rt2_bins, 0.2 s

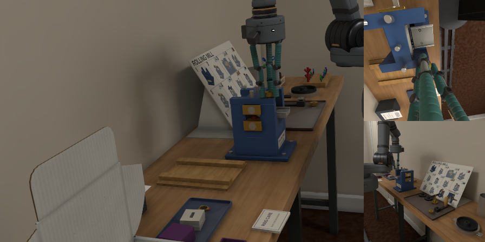R 391 158 199, 0 0 -100, -82 -57 0, 26. Base. Camera 82 1393 511, 41 -87 -28, -91 -39 -12

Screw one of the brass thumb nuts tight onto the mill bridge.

0 128 128 128 128 128 126 182 128 128 128
